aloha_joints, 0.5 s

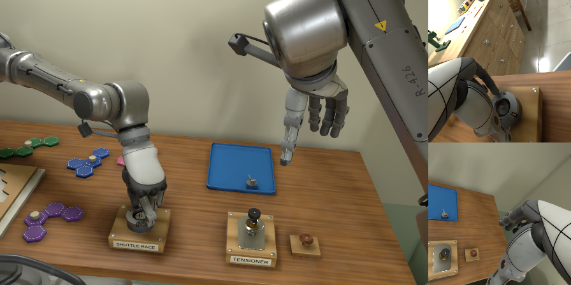R joints 70 67 -32 109 -110 97 -131, 591 -235 303, 0 0 -100, 100 0 0, 104, tips 9 -10 133, 25 112 135, 7 113 135, -11 113 131. L joints 67 49 -69 124 94 -57 -26, 475 23 56, -1 2 -100, 31 95 2, 30, tips 14 -18 124, 17 -81 124, 7 -48 68, -11 -46 60. Torso joints 672. Camera 69 -454 639, 67 50 -54, 64 -77 7
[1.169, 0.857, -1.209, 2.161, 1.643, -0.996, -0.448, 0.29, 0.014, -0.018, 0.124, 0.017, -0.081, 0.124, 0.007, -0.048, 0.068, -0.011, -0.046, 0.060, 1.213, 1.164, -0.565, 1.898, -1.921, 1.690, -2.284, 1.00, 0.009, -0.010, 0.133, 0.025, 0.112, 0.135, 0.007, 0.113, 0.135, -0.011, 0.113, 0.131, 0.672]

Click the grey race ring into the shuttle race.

[1.171, 0.857, -1.208, 2.162, 1.644, -0.997, -0.446, 0.35, 0.014, -0.014, 0.127, 0.017, -0.087, 0.128, 0.007, -0.048, 0.074, -0.011, -0.044, 0.067, 1.213, 1.164, -0.565, 1.897, -1.921, 1.689, -2.285, 1.00, 0.009, -0.010, 0.133, 0.025, 0.112, 0.135, 0.007, 0.113, 0.135, -0.011, 0.113, 0.131, 0.672]
